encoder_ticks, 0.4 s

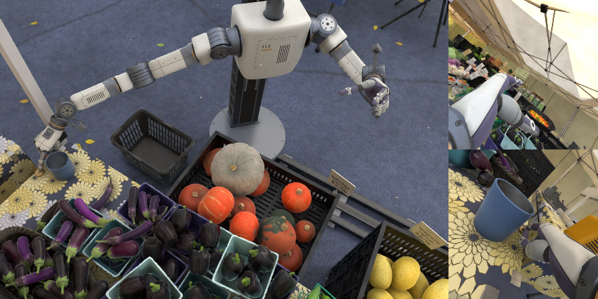R joints -11 67 50 32 73 -41 -38, 271 -957 738, 16 -24 -96, 68 -68 29, 0, tips 33 78 94, 29 110 122, 6 40 64, -9 38 59, -22 37 54. L joints 62 29 -28 111 38 -36 97, 596 58 1227, 29 -95 10, -85 -30 -44, 96, tips 15 12 123, 21 -106 124, 4 -106 125, -13 -107 122, -28 -104 102. Torso joints 528. Base. Camera 1160 -525 2006, -52 17 -84, 25 97 5
1924,2815,2622,2417,2884,1579,1614,0,33,78,94,29,110,122,6,40,64,-9,38,59,-22,37,54,2754,2381,1734,3311,2477,1635,3154,96,15,12,123,21,-106,124,4,-106,125,-13,-107,122,-28,-104,102,528,0,0,2048

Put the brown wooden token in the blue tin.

1939,2808,2614,2403,2889,1587,1594,0,33,78,94,28,111,121,6,40,64,-9,38,59,-22,37,54,2754,2379,1734,3311,2476,1634,3154,96,15,12,123,21,-106,124,4,-106,125,-13,-107,122,-28,-104,102,528,0,0,2048
